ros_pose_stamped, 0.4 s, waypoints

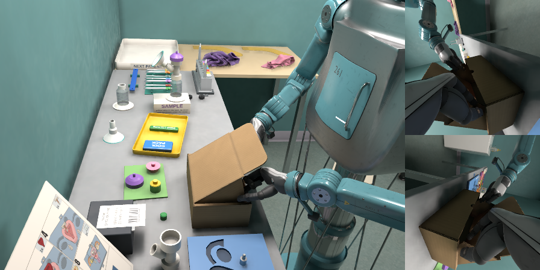R 410 -59 102, 86 -8 -51, 14 99 7, 13, tips 15 21 124, 17 56 125, 7 44 67. L 423 125 101, 86 -8 -51, 5 100 -7, 0, tips 16 -31 124, 18 -44 123, 6 -45 62. Base. Camera 681 766 684, -19 -84 -52, -98 18 6
right_pose: {position: {x: 0.4097, y: -0.0586, z: 0.1023}, orientation: {x: 0.078, y: 0.864, z: -0.002, w: 0.497}}
right_gripper: {position: 0.0135}
right_thumb: {thumb_x: 0.0147, thumb_y: 0.0214, thumb_z: 0.1242}
right_index: {index_x: 0.0168, index_y: 0.0559, index_z: 0.1246}
right_middle: {middle_x: 0.0068, middle_y: 0.0440, middle_z: 0.0669}
left_pose: {position: {x: 0.4229, y: 0.1253, z: 0.1010}, orientation: {x: 0.002, y: 0.868, z: -0.044, w: 0.494}}
left_gripper: {position: 0.0000}
left_thumb: {thumb_x: 0.0157, thumb_y: -0.0312, thumb_z: 0.1242}
left_index: {index_x: 0.0178, index_y: -0.0445, index_z: 0.1232}
left_middle: {middle_x: 0.0064, middle_y: -0.0451, middle_z: 0.0624}
base: {forward: 0.0000, left: 0.0000, turn_left: 0.000}

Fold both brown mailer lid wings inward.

right_pose: {position: {x: 0.4098, y: -0.0587, z: 0.1026}, orientation: {x: 0.078, y: 0.864, z: -0.002, w: 0.497}}
right_gripper: {position: 0.0552}
right_thumb: {thumb_x: 0.0151, thumb_y: -0.0051, thumb_z: 0.1240}
right_index: {index_x: 0.0149, index_y: 0.0909, index_z: 0.1253}
right_middle: {middle_x: 0.0063, middle_y: 0.0433, middle_z: 0.0729}
left_pose: {position: {x: 0.4226, y: 0.1243, z: 0.1000}, orientation: {x: 0.002, y: 0.869, z: -0.044, w: 0.493}}
left_thumb: {thumb_x: 0.0178, thumb_y: -0.0415, thumb_z: 0.1215}
left_index: {index_x: 0.0194, index_y: -0.0359, index_z: 0.1202}
left_middle: {middle_x: 0.0064, middle_y: -0.0449, middle_z: 0.0626}
base: {forward: 0.0000, left: -0.0002, turn_left: 0.000}
